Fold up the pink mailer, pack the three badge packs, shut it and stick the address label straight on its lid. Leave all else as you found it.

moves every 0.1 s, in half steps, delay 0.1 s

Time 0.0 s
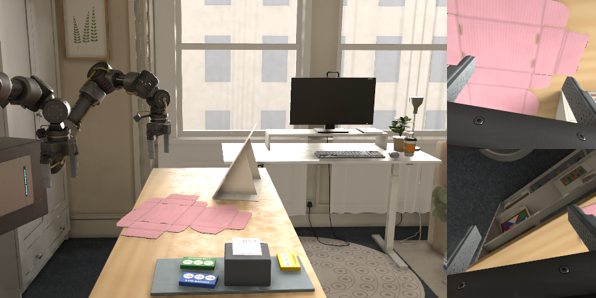C512 R377602591500600500535500594110e349522532 L438602685500600500535500594110e381530713

hold
L510524490500498500500e512504495
L526564471500496500500
L537594459500494500500
L544600456500492500500
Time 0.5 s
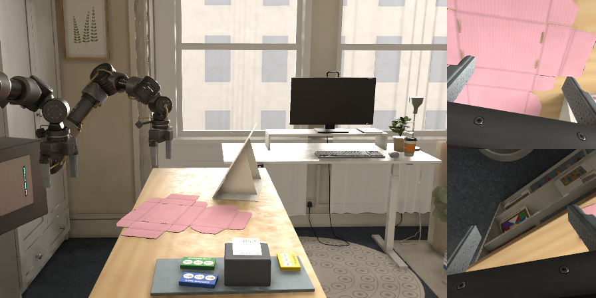C512 R377602591500600500535500594110e349522532 L442610682500600501533500594110e385531712

L542600455500492500500
L540598454498492499500
L538598455498492499500e569556480
L537598459498492499500
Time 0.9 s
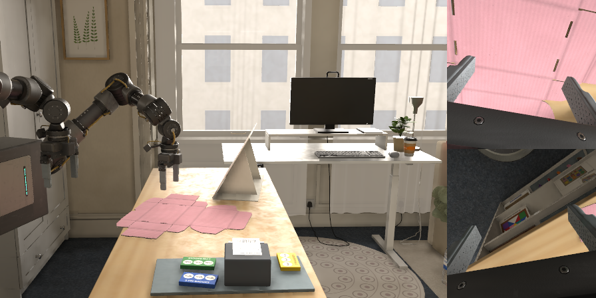C512 R377602591500600500535500594110e349522532 L450631672499600501527500596110e399540707

L531590470
L517578482499498497500
L505552491
hold
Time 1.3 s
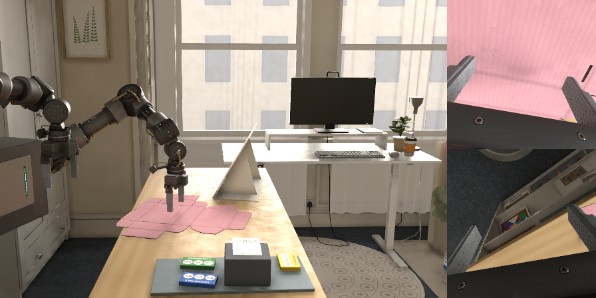C512 R377602591500600500535500594110e349522532 L455649667500600501524500597110e411550702

L501502498
hold
L500500500
L500504500
L500514500
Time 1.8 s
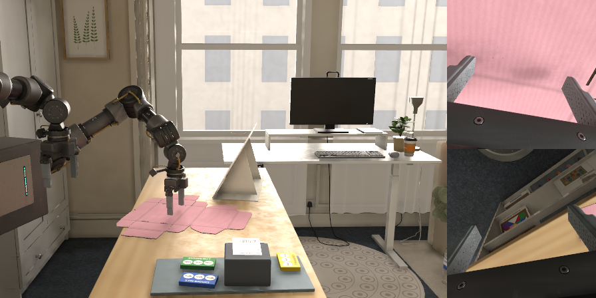C512 R377602591500600500535500594110e349522532 L455650667500600500524500597110e412552703

L500526500
L500526500
L499518495
L487508474500508500500
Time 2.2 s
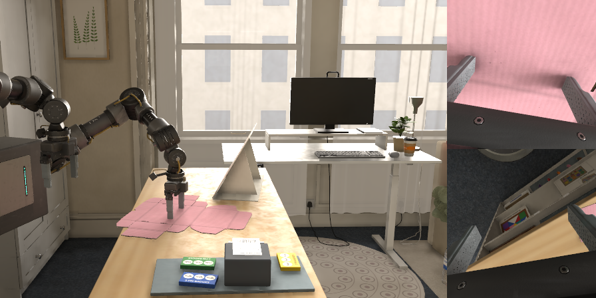C512 R377602591500600500535500594110e349522532 L455654667500600500524500597110e413554702

L477508457500520500500
L503502499500500500500
L503500499
hold
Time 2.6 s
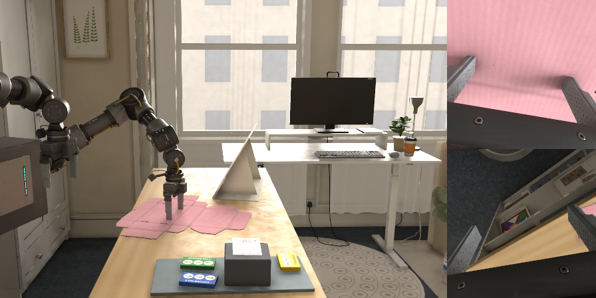C512 R377602591500600500535500594110e349522532 L455654665500600500526500597110e413554702

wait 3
L500502500
L500504500
hold
L500506500
L494506487500504500500
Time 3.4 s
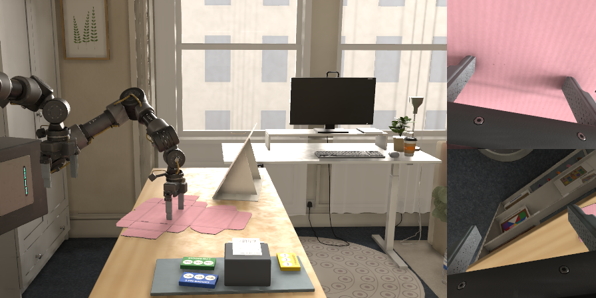C512 R377602591500600500535500594110e349522532 L455654665500600500526500597110e413554702

L484506468500512500500
L477506457500524500500
L476506458500532500500
L478506466499538502500
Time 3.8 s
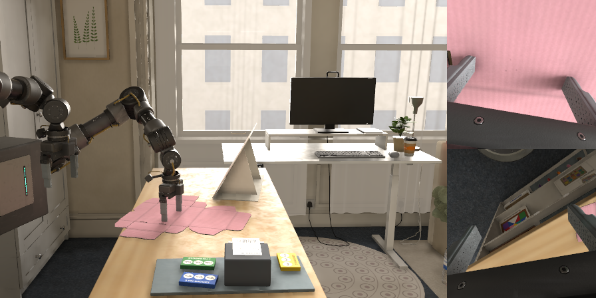C512 R377602591500600500535500594110e349522532 L452654660501600500534500594110e414553699

L480504475500540500500
L481504480500542500500
L487506483500542500500
L489506487500542500500
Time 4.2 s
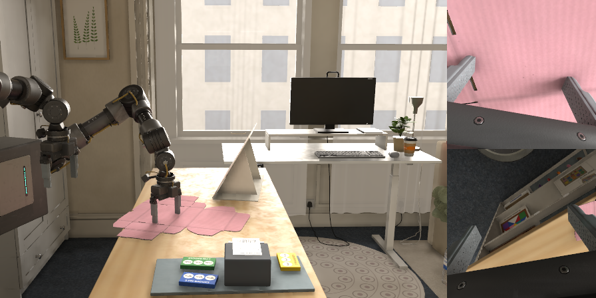C512 R377602591500600500535500594110e349522532 L448654654501600500562500579110e414551696

L489506491500540500500
L491506495500540500500
L494504494500542500500
L494506499500542500500
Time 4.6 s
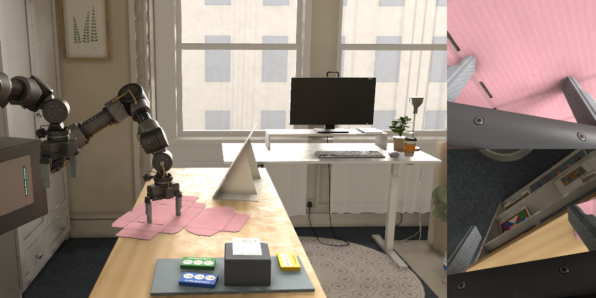C512 R377602590500600500535500594110e349522532 L446654652500600500579500561110e414550694

L495506497500542500500
L496506500500542500500
L497506501500542500500
L499506502500540500500
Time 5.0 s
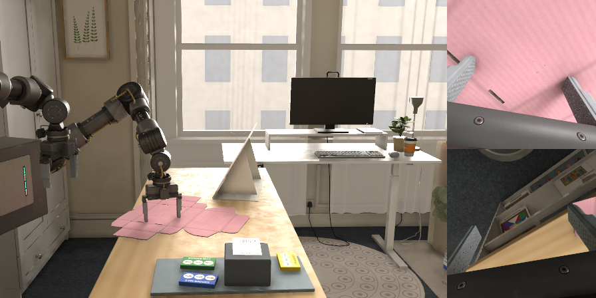C512 R377602590500600500535500594110e349522532 L445654651500600500595500532110e413548693

L498506503500540500500
L498506503500542500500
L500506504500542500500
L500506504500542500500
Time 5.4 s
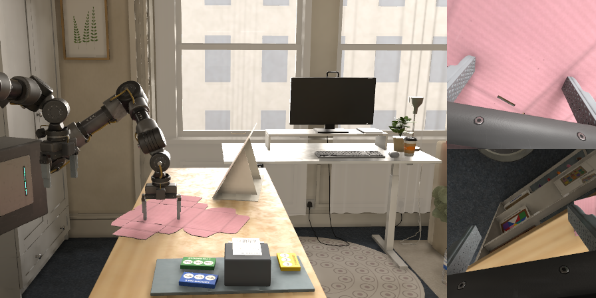C512 R377602591500600500535500594110e349522532 L444654652500600500600500503110e413547692

L501506503500542500500
L501504503500540500500
L501506503498540499500
L501506505500540500500
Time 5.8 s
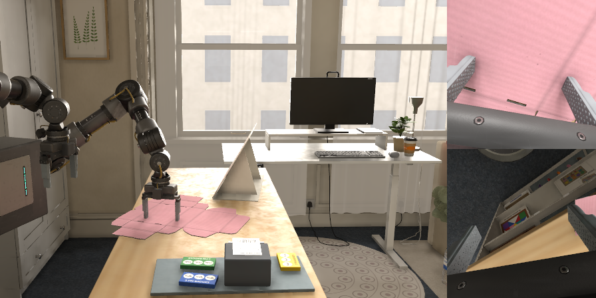C512 R377602590500600500535500594110e349522532 L444654652500600500597500475110e412546692

L501506505500542500500
L502504504500542500500
L502504504500542500500
L504506505500542500500
